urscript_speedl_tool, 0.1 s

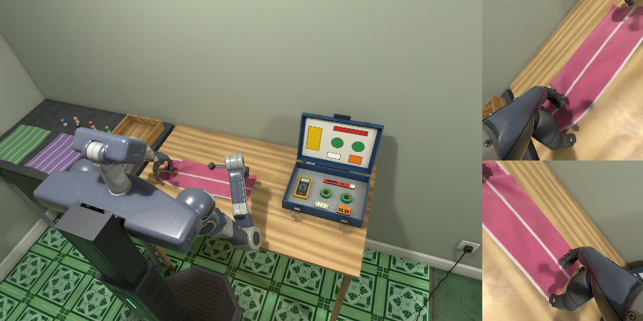R -134 1174 917, -3 97 -23, 6 23 97, 62, tips 15 8 124, 24 85 125, 6 86 125, -10 40 66, -21 39 59. L -496 1170 1018, -12 97 -19, -60 -23 -77, 61, tips 15 -8 124, 24 -85 126, 7 -85 126, -10 -40 66, -21 -39 59. Base. Camera 1250, -7 74 67, 99 10 0

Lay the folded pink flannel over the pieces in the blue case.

speedl(in_tool([0.039, 0.203, -0.069, -0.23, -0.14, -1.17]), a=5) # right
rq_move(90) # right
set_thumb([0.000, 0.000, 0.000]) # right
set_index([0.000, 0.000, 0.000]) # right
set_middle([0.000, 0.000, 0.000]) # right
set_ring([0.000, 0.000, 0.000]) # right
set_little([0.000, 0.000, 0.000]) # right
speedl(in_tool([0.123, -0.090, -0.050, 0.18, -0.13, 1.16]), a=5) # left
rq_move(91) # left
set_thumb([0.000, 0.000, 0.000]) # left
set_index([0.000, 0.000, 0.000]) # left
set_middle([0.000, 0.000, 0.000]) # left
set_ring([0.000, 0.000, 0.000]) # left
set_little([0.000, 0.000, 0.000]) # left
set_base([0.000, 0.000, 0.00])
